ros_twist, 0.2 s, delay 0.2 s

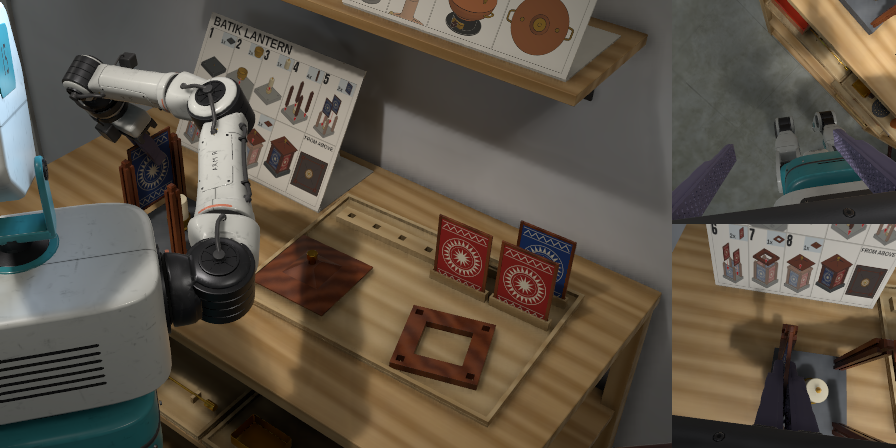R 650 -200 982, 30 -39 -87, -79 -61 0, 3. L 284 112 1211, 0 0 -100, 0 -100 0, 128. Base. Camera -885 -145 1991, 76 -21 -61, -25 -97 1

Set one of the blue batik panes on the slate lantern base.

right_twist: {linear: {x: 0.001, y: -0.001, z: -0.049}, angular: {x: 0.00, y: 0.00, z: 0.00}}
right_gripper: {position: 0.000}
left_twist: {linear: {x: 0.000, y: 0.000, z: 0.000}, angular: {x: 0.00, y: 0.00, z: 0.00}}
left_gripper: {position: 0.128}
cmd_vel: {linear: {x: 0.000, y: 0.000}, angular: {z: 0.00}}
